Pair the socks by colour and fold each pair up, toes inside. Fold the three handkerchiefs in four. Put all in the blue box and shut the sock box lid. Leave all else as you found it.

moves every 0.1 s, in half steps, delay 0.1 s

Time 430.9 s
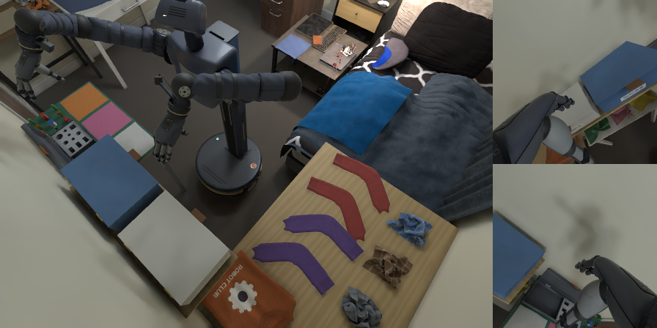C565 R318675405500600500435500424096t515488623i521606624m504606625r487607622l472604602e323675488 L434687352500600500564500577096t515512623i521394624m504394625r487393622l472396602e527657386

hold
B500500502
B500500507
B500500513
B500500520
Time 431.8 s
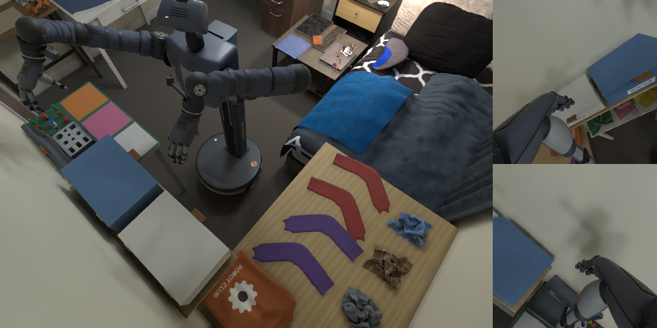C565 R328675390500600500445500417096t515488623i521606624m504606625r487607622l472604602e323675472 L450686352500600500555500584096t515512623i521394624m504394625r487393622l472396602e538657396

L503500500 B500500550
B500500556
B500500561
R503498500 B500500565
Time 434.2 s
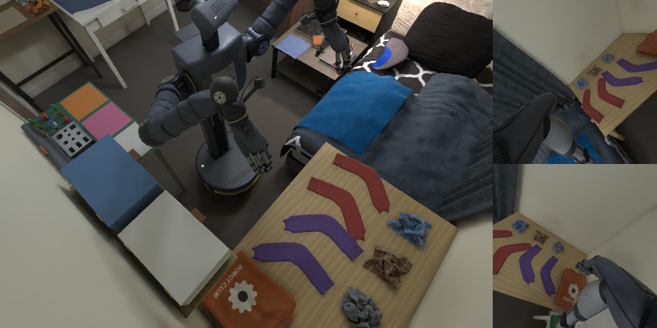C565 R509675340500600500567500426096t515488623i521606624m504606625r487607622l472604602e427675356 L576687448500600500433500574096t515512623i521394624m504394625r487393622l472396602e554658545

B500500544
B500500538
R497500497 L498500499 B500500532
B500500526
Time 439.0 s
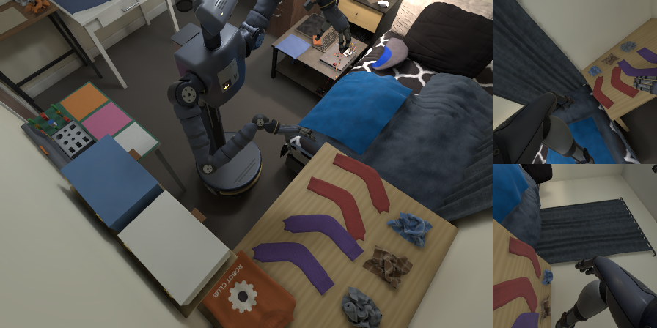C565 R553767396545571445589462523096t515488623i521606624m504606625r487607622l472604602e448774377 L579687468500600500422500562096t515512623i521394624m504394625r487393622l472396602e543657560

R442560534560532525500e493532544
R443550535553530524500e493528542
R446542535546528523500e495526540
R450536534540524521500e494522534
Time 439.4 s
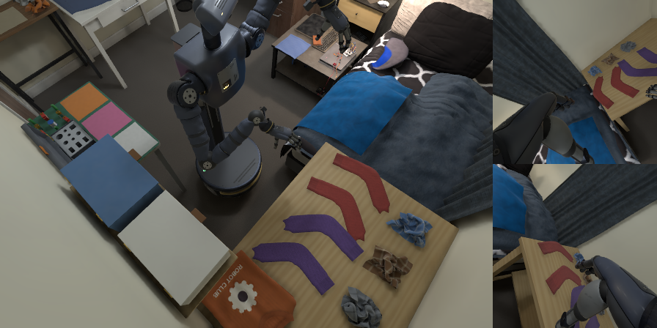C565 R539780405520594473596476488096t515488623i521606624m504606625r487607622l472604602e446781386 L579687468500600500422500562096t515512623i521394624m504394625r487393622l472396602e543657560

R455530530534522519500e494518529
R459524526527518518500e493514526
R465518523523514517500e496510523
R473512516518512513500e496508517
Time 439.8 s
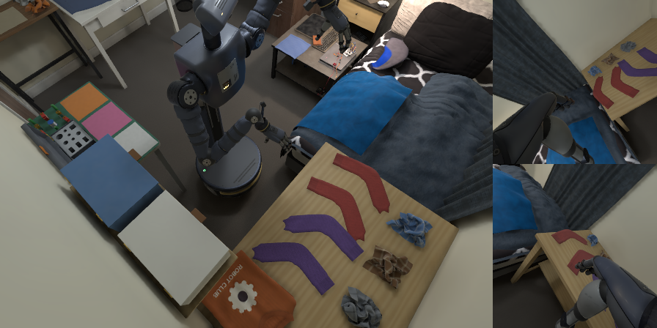C565 R530785411506599492596492473096t515488623i521606624m504606625r487607622l472604602e444783391 L579686468500600500422500562096t515512623i521394624m504394625r487393622l472396602e543657560

R481508513512508508500e497506513
R488504508506506505500e499504507
R495502503
R499502502502500501500
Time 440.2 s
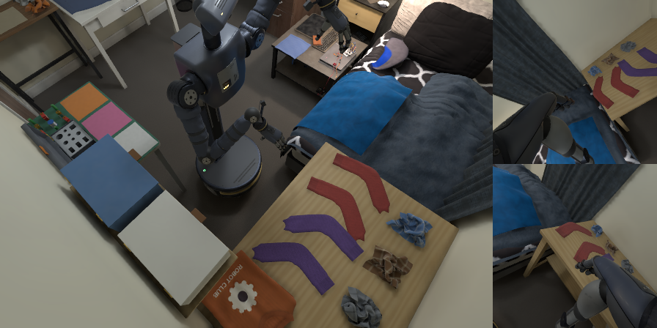C565 R526787414500600500594500466096t515488623i521606624m504606625r487607622l472604602e443785394 L579687468500600500422500562096t515512623i521394624m504394625r487393622l472396602e543657560

hold
hold
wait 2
L505500504
L511502512498500499500
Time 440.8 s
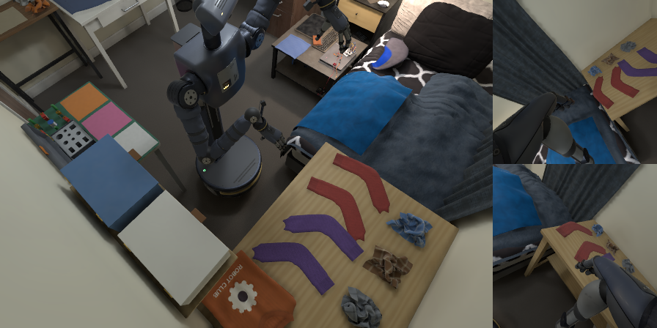C565 R526787414500600500594500467096t515488623i521606624m504606625r487607622l472604602e443785394 L580687469500600500422500562096t515512623i521394624m504394625r487393622l472396602e543657561

L519504521497498497500
L526508528497498495500
L534512534497498495500
L537516540495498493500
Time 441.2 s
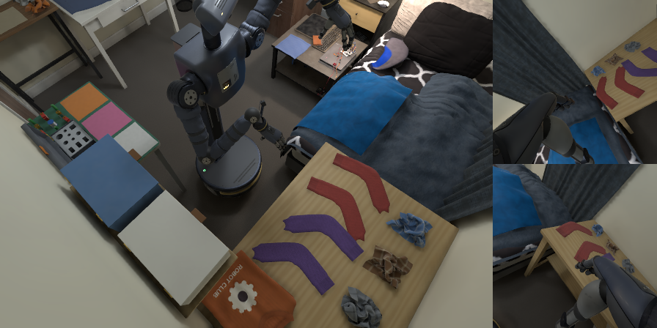C565 R526787414500600500594500467096t515488623i521606624m504606625r487607622l472604602e443785394 L584688473503600498421504561096t515512623i521394624m504394625r487393622l472396602e544661564

L540522542495496493500
L544528543495498493500
L547534543495498493500
L546542542494498492500
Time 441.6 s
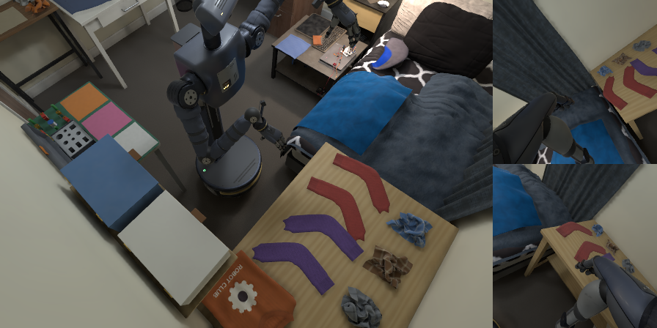C565 R526787414500600500594500467096t515488623i521606624m504606625r487607622l472604602e443785394 L595694484508599493420511559096t515512623i521394624m504394625r487393622l472396602e547677573

L545550536495500490500
L543556527497502492500
L539562515497504492500
L536566502495506490500
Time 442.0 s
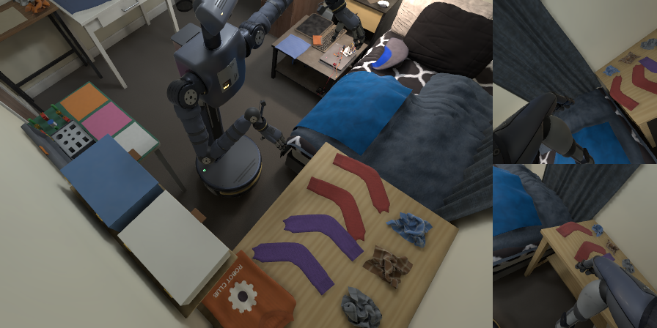C565 R526787414500600500594500467096t515488623i521606624m504606625r487607622l472604602e443785394 L605707490514598489422518560096t515512623i521394624m504394625r487393622l472396602e552699577

L530568486495508490500e526606485
L523568473496510489500e526604470
L515562455498512487500e529606457
R498500499 L510558440498514487500e530602444
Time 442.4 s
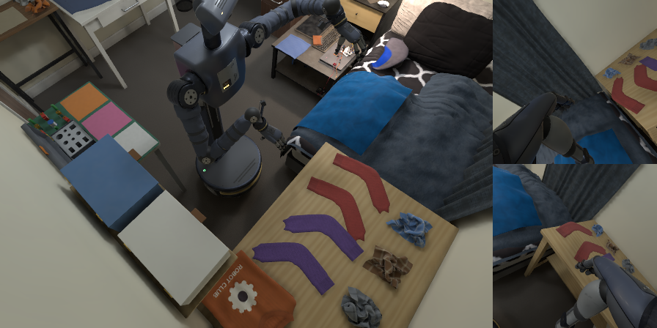C565 R526787414500600500594500467096t515488623i521606624m504606625r487607622l472604602e443785394 L610719485520597485427525564096t515512623i521394624m504394625r487393622l472396602e556717573

L503554426495514488500e525594437
L499554418495510490500e523592425
L495558414497506495500e519586416
L491564413499504502500e513578411
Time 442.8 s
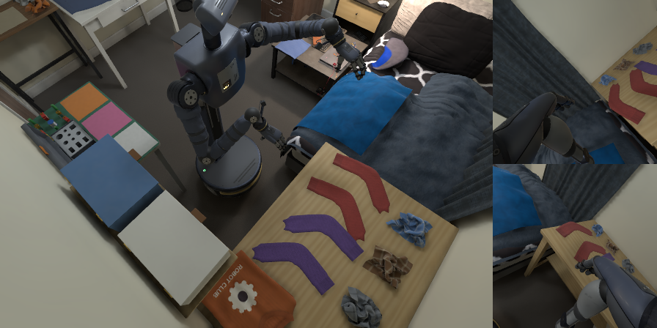C565 R526787414500600500594500467096t515488623i521606624m504606625r487607622l472604602e443785394 L611732469526595480435532569096t515512623i521394624m504394625r487393622l472396602e562739559

L486574412501498508500e507572409
L482586416504492514500e499566409
L477594419507488516500e491560413
L467596424510486519500e485554416
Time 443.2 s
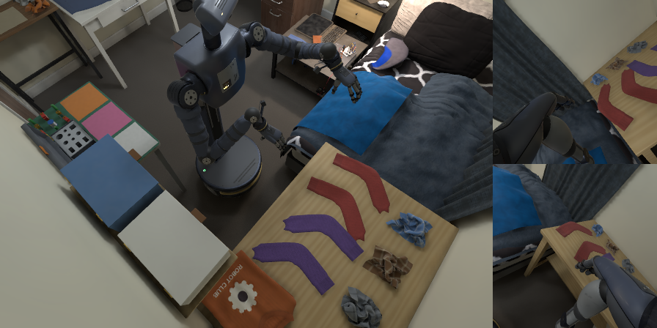C565 R526787414500600500594500467096t515488623i521606624m504606625r487607622l472604602e443785394 L608749450519597482431526568096t515512623i521394624m504394625r487393622l472396602e564755539

L461592429510484519500e481548421
L457584437511484518500e478540428
L455574442511486515500e477534435
L455562448509486511500e476528442
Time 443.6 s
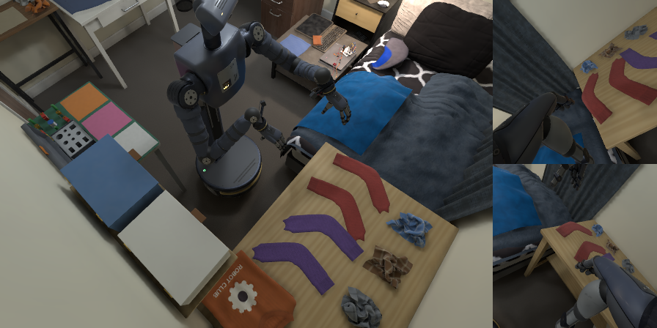C565 R526787414500600500594500467096t515488623i521606624m504606625r487607622l472604602e443785394 L599769435506599492421510561096t515512623i521394624m504394625r487393622l472396602e560765522

L458550456509488508500e478524449
L462538465508492507500
L467530471505494504500
L476520479504494501500
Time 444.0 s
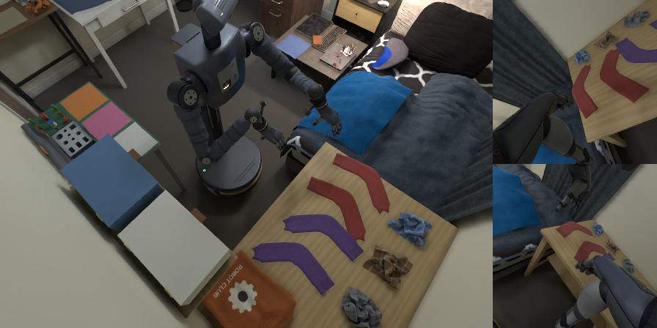C565 R526787414500600500594500467096t515488623i521606624m504606625r487607622l472604602e443785394 L590779426501600498416502554096t515512623i521394624m504394625r487393622l472396602e555771510

L485514487
L492506493502498501500
hold
hold
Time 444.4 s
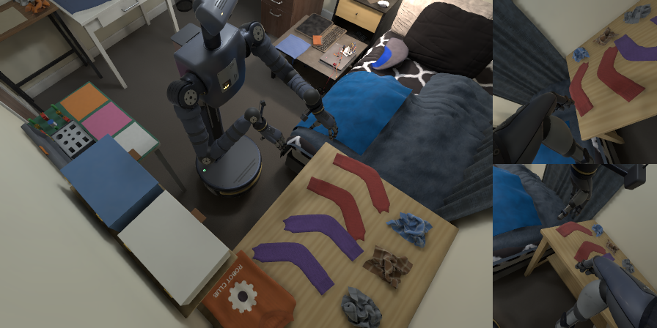C565 R526787414500600500594500467096t515488623i521606624m504606625r487607622l472604602e443785394 L587782424500600500415500552096t515512623i521394624m504394625r487393622l472396602e553772506

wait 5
R500504500 L499502502
R500516500e500516500 L499514502e497518500
R500532500e500534500 L500532500e498536499
R500544500e499544502 L501546498e499544502
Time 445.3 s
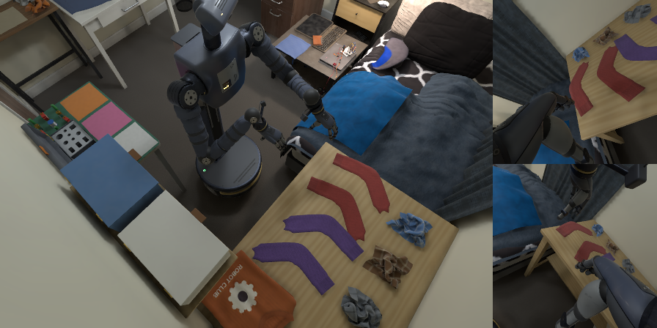C565 R526790414500600500594500467096t515488623i521606624m504606625r487607622l472604602e443788394 L586784424500600500415500552096t515512623i521394624m504394625r487393622l472396602e553776506

R500546500e496542502 L501548498e497544503
R500544500e497540500 L500544500e499542502
R500532500e505538497 L499530502e503538500
R500514500e507524498 L499514502e504522498
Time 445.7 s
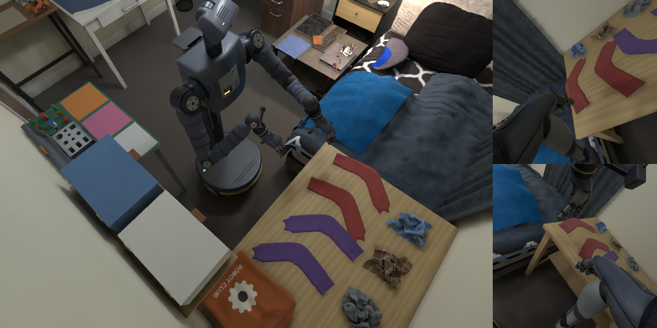C565 R526799414500600500594500467096t515488623i521606624m504606625r487607622l472604602e442795395 L587794424500600500415500552096t515512623i521394624m504394625r487393622l472396602e552783507

hold
hold
hold
hold
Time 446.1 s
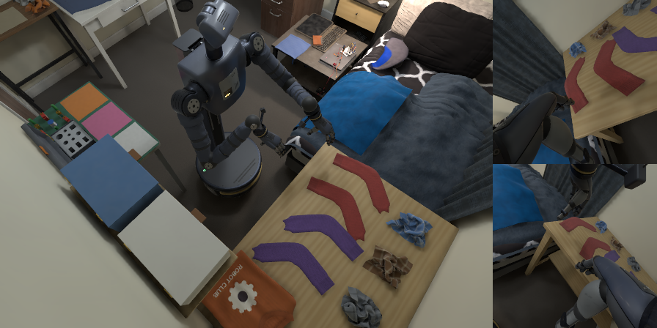C565 R526800414500600500594500467096t515488623i521606624m504606625r487607622l472604602e443798394 L587795424500600500415500552096t515512623i521394624m504394625r487393622l472396602e553786506

hold
B506500499
B519500496
B533500492
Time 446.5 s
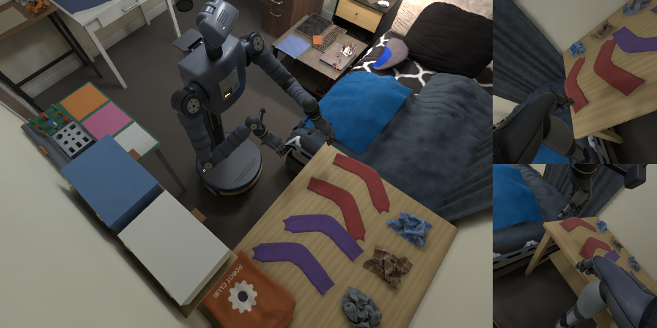C565 R526800414500600500594500467096t515488623i521606624m504606625r487607622l472604602e444798394 L587795423500600500415500552096t515512623i521394624m504394625r487393622l472396602e554786506

B544500489
B553499486
B558499484
B560499485
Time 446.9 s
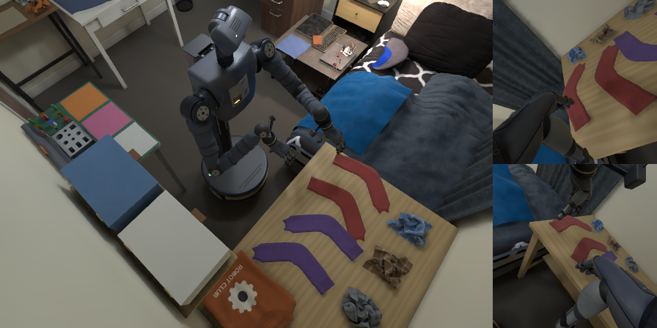C565 R541800397500600500593500463096t515488623i521606624m504606625r487607622l472604602e459798378 L602795404500600500417500555096t515512623i521394624m504394625r487393622l472396602e574786485

B558499487
B552499487
B543500490
B532500493
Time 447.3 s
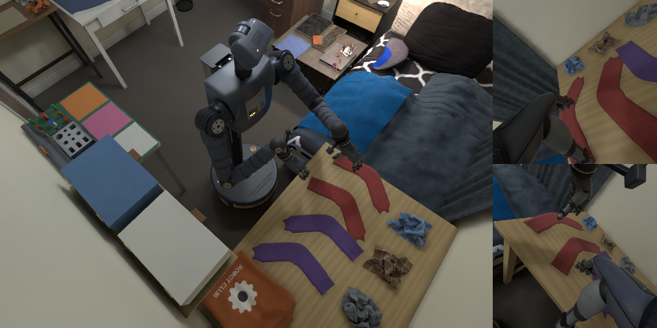C565 R555801379500600500591500459096t515488623i521606624m504606625r487607622l472604602e470798366 L616796384500600500419500559096t515512623i521394624m504394625r487393622l472396602e588786470

B518500495
B508500495
B511500488
B524499473
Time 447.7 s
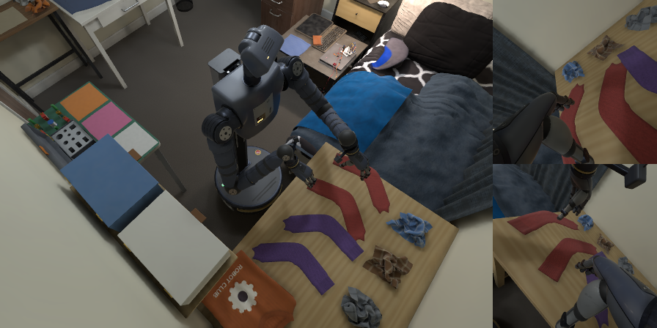C565 R560801372500600500591500458096t515488623i521606624m504606625r487607622l472604602e476798360 L621796376500600500420500560096t515512623i521394624m504394625r487393622l472396602e595786461

R502504494 L504504493 B538498459
L507508485 B549498450
R502504491 B556497444
L497500497500502500500 B559497438
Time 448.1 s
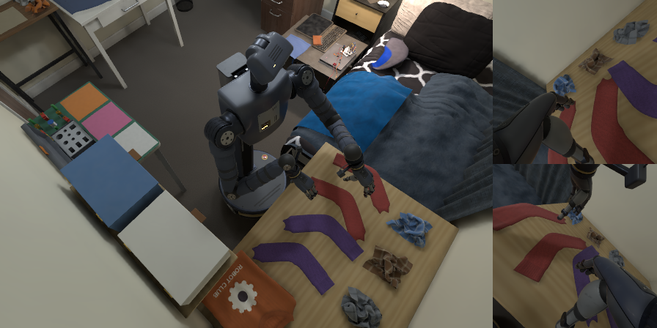C565 R562801350500600500584500446096t515488623i521606624m504606625r487607622l472604602e476798347 L623796345500600500429500570096t515512623i521394624m504394625r487393622l472396602e611786428

B558497439
B554497443
B547498450
L500498503 B537498463
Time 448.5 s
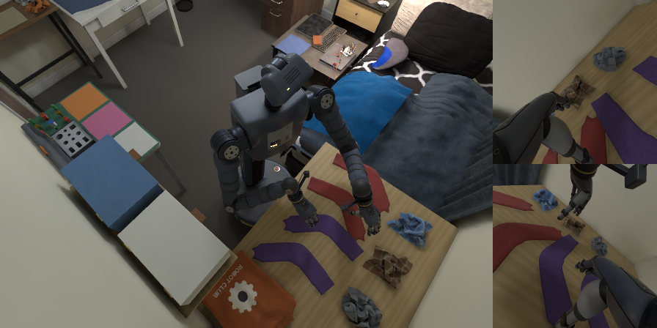C565 R559801319500600500573500431096t515488623i521606624m504606625r487607622l472604602e475798333 L618796303500600500444500583096t515512623i521394624m504394625r487393622l472396602e621786389

B524499476
B510499491
R501496508 L502496510
L501496508
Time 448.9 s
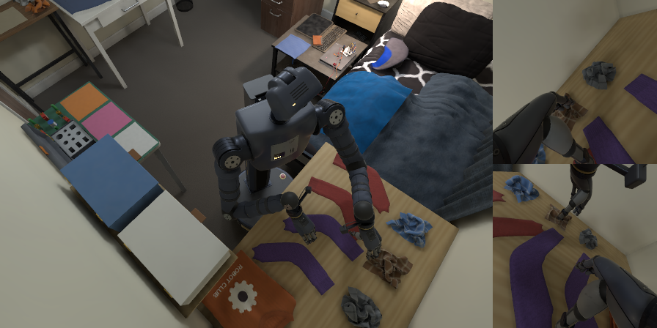C565 R557801309500600501569500427096t515488623i521606624m504606625r487607622l472604602e474798330 L615796289500600501449499586096t515512623i521394624m504394625r487393622l472396602e623786379

hold
hold
hold
hold
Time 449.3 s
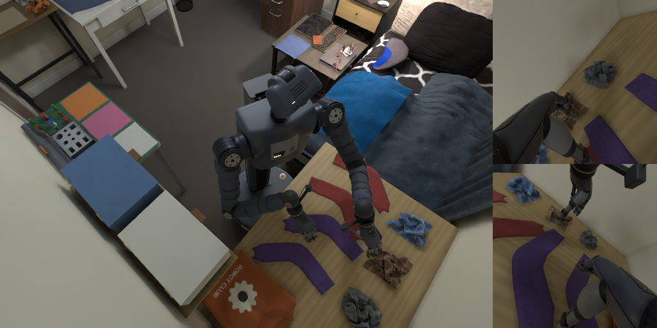C565 R558800310500600500569500427096t515488623i521606624m504606625r487607622l472604602e475798330 L616795291500600500448500586096t515512623i521394624m504394625r487393622l472396602e623786380

L500498503
hold
hold
R499504504t500504501i500496501m500496500r500496500l500497502 L501506498t500496501i500504501m500504500r500504500l500503502 B500500500
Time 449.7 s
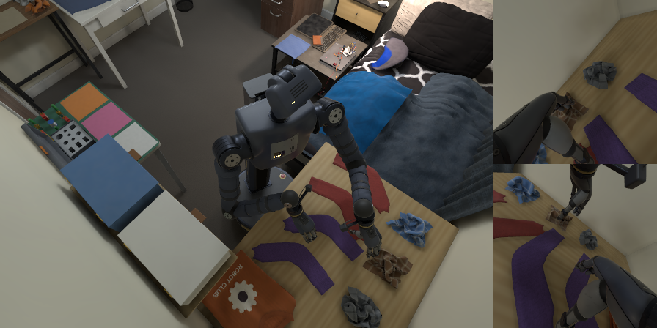C565 R557800310500600500569500427096t515488623i521606624m504606625r487607622l472604602e475798330 L616795291500600500448500586096t515512623i521394624m504394625r487393622l472396602e623786380

R497508510t500512501i500488501m500488500r500488500l500491505 L501512498t500489501i500512501m500512500r500512500l500509505
R494512516t500511501i500486501m500488500r500488500 L501518498t500489501i500514501m500512500r500512500
R494514519t500512500i500489500m500488500r500488500l501491504 L501522498500498500500t500488500i500511500m500512500r500512500l501509504
R494516519t500512500i500489500m500488500r500488500l501490503 L501524498t500488500i500511500m500512500r500512500l501510503
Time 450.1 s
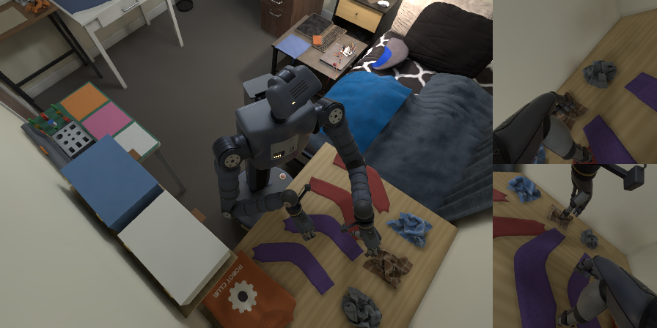C565 R557802312500600500569500427081t515498624i521594626m504596625r488596622l472597606e473799331 L616798290500600500448500586082t515502624i521406626m504404625r488404622l472403606e623786380

R494518519t500512500i500489500m500488500r500488500l500489502 L503526497t500488500i500511500m500512500r500512500l500511502
R494520519t500504500i500499500m500499500r500495500l500494501 L503528497500498500500t500496500i500501500m500501500r500506500l500506501
R493522520t501515499i500494500m500497500r500495500l500495500 L503530497t500485499i500506500m500503500r500505500l500504500
R494524519t500499500i500500499m500499500r500497500l500497500 L501532498t500497500i500503500m500504500
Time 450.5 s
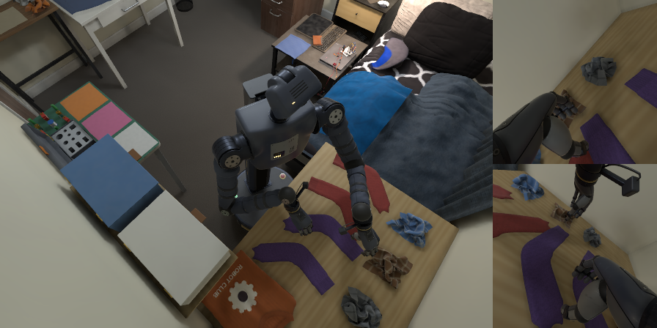C565 R556806316500600500569500427057t515511624i521582626m504584625r488583622l472585609e470800335 L616803290500600500447500585058t515490624i521418626m504416625r488417622l472415609e622788382

R496528517t500511499i500492499m500494499 L501534498500498500500t500499500l500502500
R495528515t499497500i500499500m500497500 L501534498
R497528513t500507499i500496500m500498500 L501534498
R498528509t500496500i500502500 L501534498500498500500
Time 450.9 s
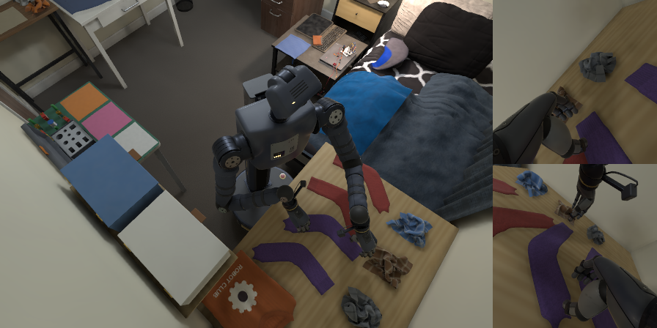C565 R554812320500600500569500427046t515518624i521578625m504580625r488580622l472582609e465801340 L617812289500600500446499584050t515486624i521421626m504420625r488420622l472418609e620790385

R498530506 L501532498
R497530503 L500532500
R499528502 L500532500
R500528500 L500530500
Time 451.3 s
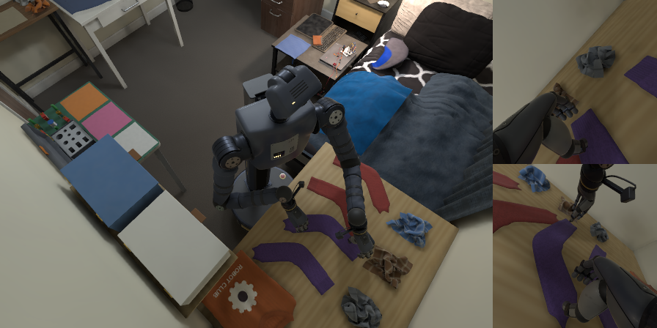C565 R554818321500600500569500427049t515515624i521579625m504580625r488580622l472582609e463802341 L617818289500600501446499584050t515486624i521421626m504420625r488420622l472418609e619791386

R500528500 L500526500
R500526500 L500524500
R500522500 L500522500
R500518500 L499518502
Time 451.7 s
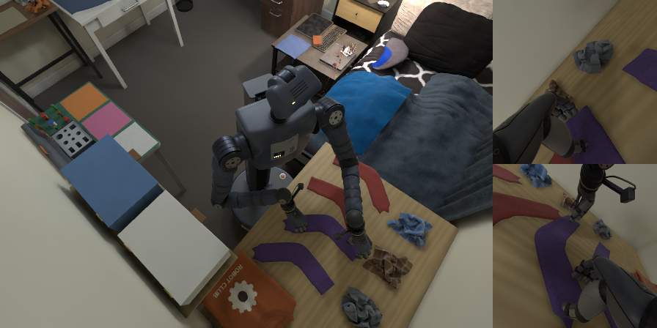C565 R554825321500600500569500427050t515515624i521579625m504580625r488580622l472582609e460802343 L617825289500600501446499584050t515486624i521421626m504420625r488420622l472418609e618793388

R500516500 L499514502
L500508500
R500502500
L500500500
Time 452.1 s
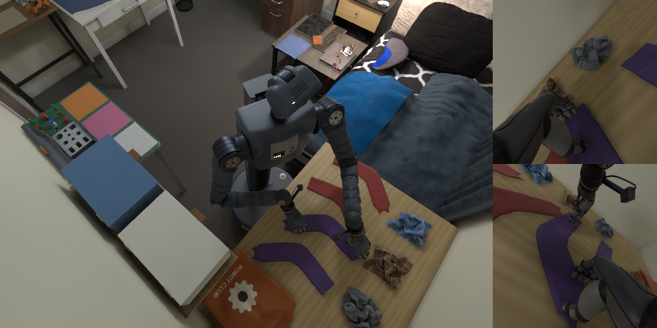C565 R554828321500600500569500427050t515515624i521579625m504580625r488580622l472582609e459802344 L617827289500600500446500584050t515486624i521421626m504420625r488420622l472418609e617793388

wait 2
R500502500 L500504500498500499500
R500506500 L500506500
R499510502498500499500 L500510500
R499510502 L500510500498500499500
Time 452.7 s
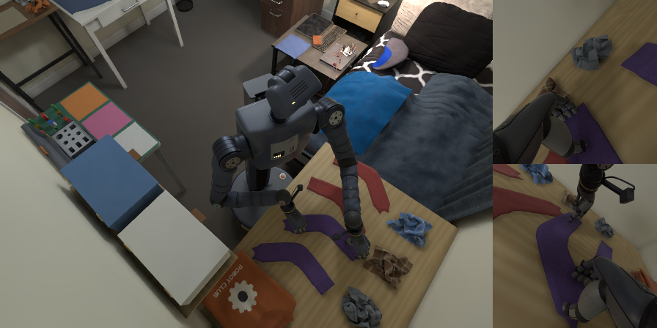C565 R554828321500600500569500427050t515515624i521579625m504580625r488580622l472582609e459802344 L617828289500600500446500584050t515486624i521421626m504420625r488420622l472418609e617793389

R500510500498500499500 L499510502
R500508500 L499510502
L499510502500500500500
R498508499e494498495
